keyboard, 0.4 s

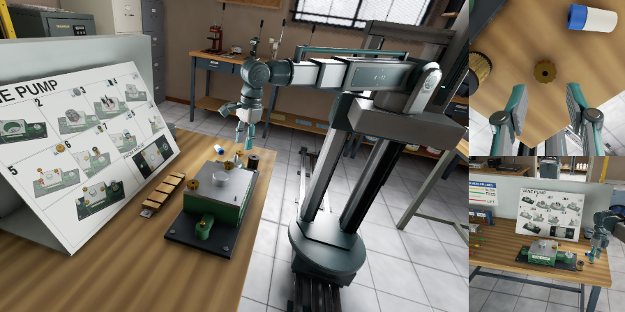R 77 361 714, 0 100 0, -56 0 83, 40. Base. Camera 411, 6 51 86, 99 -12 0

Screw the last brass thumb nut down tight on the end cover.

> a1 f1 e1
